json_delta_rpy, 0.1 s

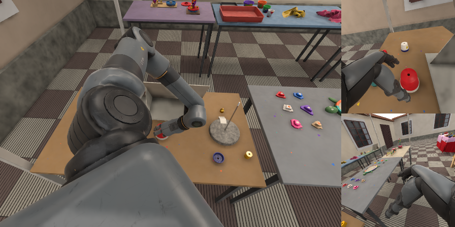R 422 -350 373, 47 58 -67, 81 -58 6, 96, tips 17 -13 122, 29 106 124, 6 107 125, -18 107 121. L 307 430 104, 9 41 -91, 98 -21 1, 94, tips 17 8 123, 29 -102 125, 6 -102 125, -13 -40 66. Base. Head 56 52. Camera 92 62 776, 34 51 -79, 83 -55 0

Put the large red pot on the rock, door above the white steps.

{"left": {"position": {"x": -1.5, "y": 4.9, "z": -0.2}}}
